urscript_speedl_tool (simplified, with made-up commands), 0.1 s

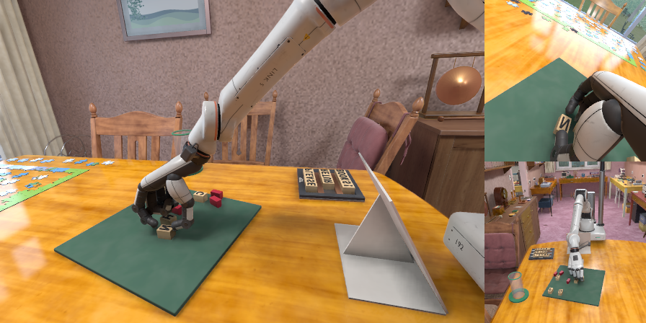R -201 346 483, -3 98 -17, -97 1 24, 21, tips 24 36 155, 24 96 157, 9 62 105, -14 57 94, -31 56 84. Base. Camera 376, -1 35 94, 100 4 0

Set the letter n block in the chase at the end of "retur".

speedl(in_tool([0.000, 0.000, 0.000, 0.00, 0.00, 0.00]), a=5)
rq_move(214)
set_thumb([0.000, 0.000, 0.000])
set_index([0.000, 0.000, 0.000])
set_middle([0.000, 0.000, 0.000])
set_ring([0.000, 0.000, 0.000])
set_little([0.000, 0.000, 0.000])
set_base([0.000, 0.000, 0.00])
